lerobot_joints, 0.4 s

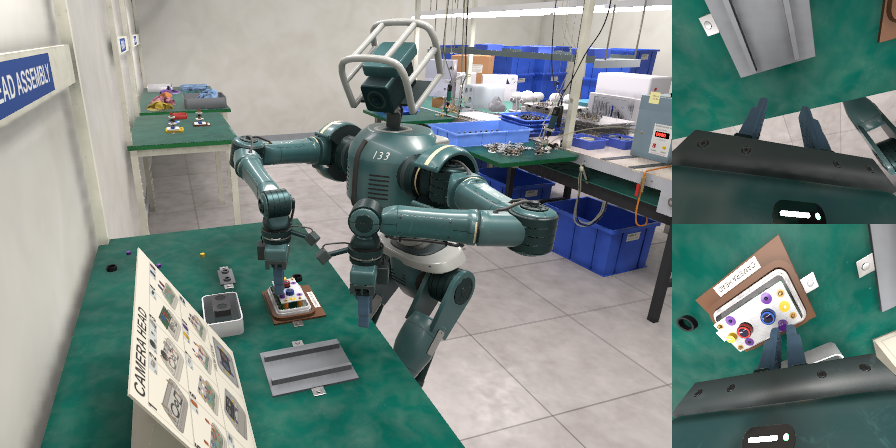R joints 97 1 -101 81 -81 81 -66, 437 71 870, 0 0 -100, 58 81 0, 9. L joints 92 73 -89 120 -89 93 0, 378 318 897, -1 1 -100, -73 -69 0, 45. Torso joints 316. Base. Camera 951 1004 1434, -55 -75 -36, -81 59 0
{"right_j1.pos": 96.9, "right_j2.pos": 0.9, "right_j3.pos": -100.9, "right_j4.pos": 80.9, "right_j5.pos": -81.4, "right_j6.pos": 80.8, "right_j7.pos": -65.9, "right_grip.pos": 9, "left_j1.pos": 91.6, "left_j2.pos": 73.2, "left_j3.pos": -89.2, "left_j4.pos": 119.7, "left_j5.pos": -88.6, "left_j6.pos": 92.7, "left_j7.pos": 0.1, "left_grip.pos": 41, "t1.pos": 315.9, "forward.pos": 0.0, "left.pos": 0.0, "turn_left.pos": 0.0}

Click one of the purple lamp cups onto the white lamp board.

{"right_j1.pos": 96.6, "right_j2.pos": 0.9, "right_j3.pos": -101.1, "right_j4.pos": 80.9, "right_j5.pos": -81.7, "right_j6.pos": 80.5, "right_j7.pos": -65.8, "right_grip.pos": 0, "left_j1.pos": 91.6, "left_j2.pos": 73.2, "left_j3.pos": -89.2, "left_j4.pos": 119.7, "left_j5.pos": -88.6, "left_j6.pos": 92.7, "left_j7.pos": 0.1, "left_grip.pos": 41, "t1.pos": 315.8, "forward.pos": 0.0, "left.pos": 0.0, "turn_left.pos": 0.0}
